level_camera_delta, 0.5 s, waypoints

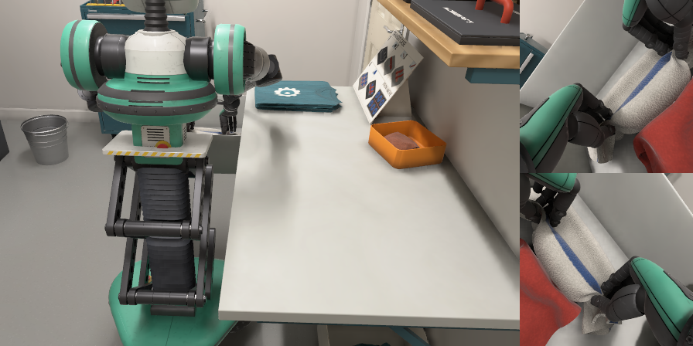R -134 887 1826, 4 99 -15, -29 15 95, 1, tips 26 35 124, 21 56 127, 3 47 125, -13 47 121, -27 49 110. L -297 883 1835, -5 99 15, -33 12 -93, 3, tips 14 -37 124, 23 -56 127, 1 -53 126, -13 -48 122, -27 -49 110. Base. Camera 1520, 1 51 86, 100 -2 0

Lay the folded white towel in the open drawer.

R500503505500500501499t493529487i499481492m501499497r499509502l498506501 L499502505499500500497t505471486i497518492m503506495r500496499l498493501 B500500500
